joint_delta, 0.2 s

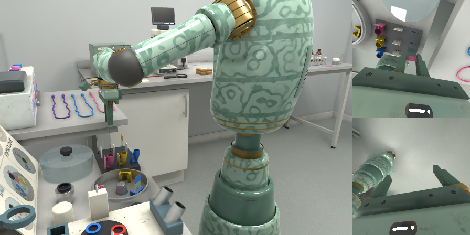R joints 84 12 86 119 52 125 7, 185 -571 290, 0 0 -100, 0 -100 0, 110. L joints 60 49 -69 101 99 -106 131, 458 269 151, 3 2 -100, 76 -65 1, 25. Torso joints 400. Base. Camera -139 1014 483, 38 -86 -33, -91 -41 1

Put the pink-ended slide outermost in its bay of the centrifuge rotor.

R501500500501500500499500 L494584517552538507479497 B500500500
